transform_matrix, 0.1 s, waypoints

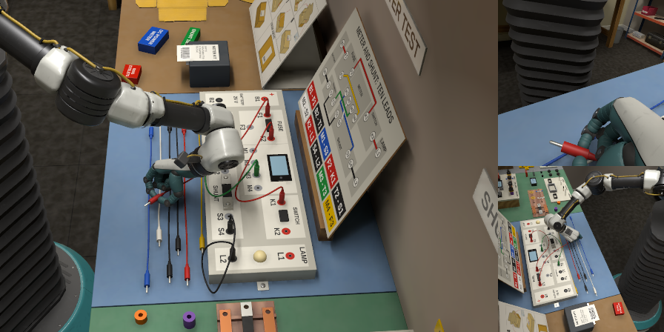R 90 -560 27, -46 14 -88, 24 97 2, 0, tips 18 35 106, 19 56 108, 7 44 63, -10 42 57, -22 41 52. Base. Camera -711 -1221 1131, 63 34 -69, 50 -87 3
matrix: -0.855 0.242 -0.459 0.090 0.201 0.970 0.137 -0.560 0.478 0.025 -0.878 0.027; gripper: 0.000; thumb: 0.018 0.035 0.106; index: 0.019 0.056 0.108; middle: 0.007 0.044 0.063; ring: -0.010 0.042 0.057; little: -0.022 0.041 0.052
base: 0.000 0.000 0.000

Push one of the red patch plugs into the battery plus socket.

matrix: -0.855 0.242 -0.459 0.098 0.201 0.970 0.138 -0.555 0.478 0.026 -0.878 0.047; gripper: 0.001; thumb: 0.020 0.052 0.097; index: 0.022 0.040 0.098; ring: -0.011 0.043 0.056; little: -0.021 0.041 0.052
base: 0.000 0.000 0.001
